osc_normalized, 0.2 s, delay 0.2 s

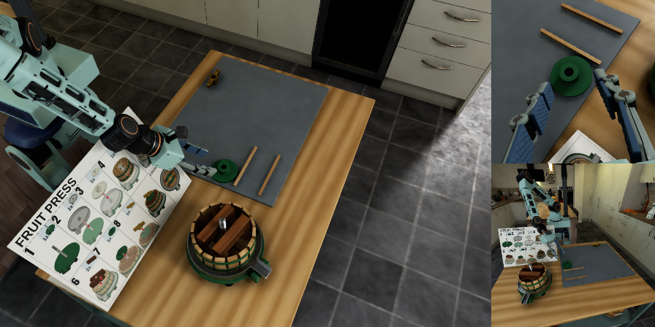R 579 4 988, 42 48 -77, 75 -67 -1, 58. Base. Camera 948 -500 1867, -25 51 -82, 90 43 0

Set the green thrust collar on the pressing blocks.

[0.001, 0.008, -0.010, 0.000, -0.002, 0.011, 0.15, 0.000, 0.000, 0.000]
